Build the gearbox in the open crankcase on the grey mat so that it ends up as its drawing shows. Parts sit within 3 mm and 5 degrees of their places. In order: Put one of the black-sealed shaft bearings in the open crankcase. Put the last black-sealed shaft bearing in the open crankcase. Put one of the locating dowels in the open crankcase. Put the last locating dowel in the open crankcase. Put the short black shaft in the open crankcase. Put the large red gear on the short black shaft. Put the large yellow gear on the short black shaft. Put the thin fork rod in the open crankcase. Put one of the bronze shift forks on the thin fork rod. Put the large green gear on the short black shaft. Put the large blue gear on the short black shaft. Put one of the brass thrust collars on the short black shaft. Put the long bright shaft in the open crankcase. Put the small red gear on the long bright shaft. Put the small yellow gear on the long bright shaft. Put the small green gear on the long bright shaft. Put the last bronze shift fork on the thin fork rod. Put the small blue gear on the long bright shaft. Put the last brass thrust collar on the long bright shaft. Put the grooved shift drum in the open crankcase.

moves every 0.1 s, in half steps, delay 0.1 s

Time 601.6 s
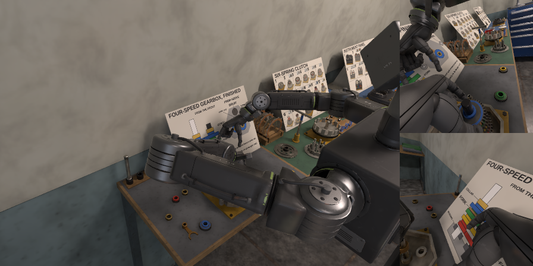C535 R533665474493591459402500518048t513498605i513581605m506536562r491534555l482533550e633620478 L545674443541591492482500402030t512490605i512433606m505462552r492465547l481465543e488599368

L466490495502488504500t500502500i500498500
L436496494501476506500t500505500i500495500m500500502r500500501l500500501
L412508492501468508500i501494500m500501505r500500503
L396516492501462510500m500502506r500501503l501502504
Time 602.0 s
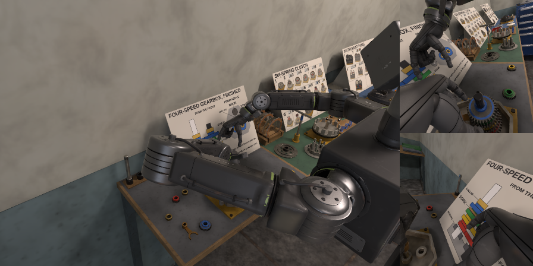C535 R533665474492591459402500518048t513498605i513581605m506536562r491534555l482533550e633620478 L538673443540592496491500400035t513493605i512429606m505462553r492465548l481465543e487597365

L390524492501460512500i501498500m500501506r500501506l501502505
L390528494499460512500m500500505
L390534494497460512500m500500504
L394538496497460512500r500500502l500500501
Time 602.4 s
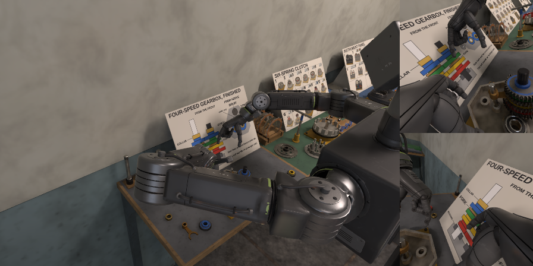C535 R533665474493591459402500518048t513498605i513581605m506536562r491534555l482533550e633620478 L519678442534594505514500401038t513496604i513426606m505463560r492466554l482467548e483601355

L396544496497458512500l500500501e498536482
L398546494497460512500l500500501
L404544495497462512500l500500501
L422534497499468510500l500500501
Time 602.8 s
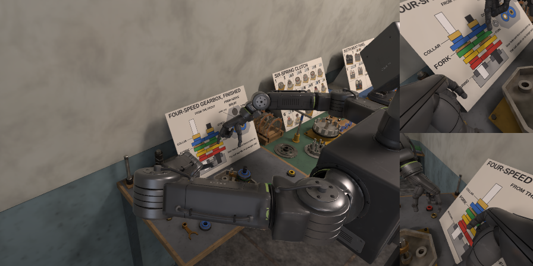C535 R533665474493591459402500518048t513498605i513581605m506536562r491534555l482533550e633621479 L500686441526596510537499407038t513496604i513426606m505464562r492466555l482467549e483607351

L442526497499476508500
L468514497500486504500
hold
hold
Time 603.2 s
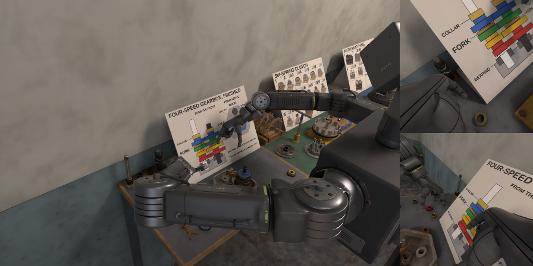C535 R533665474493591459402500518048t513498605i513581605m506536562r491534555l482533550e633621479 L490690441521597512549500413038t513496604i513426606m505464562r492466555l482467550e483611350

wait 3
L502498500
hold
hold
L504516498t500495500i500505500
L504532498t500489500i500510500
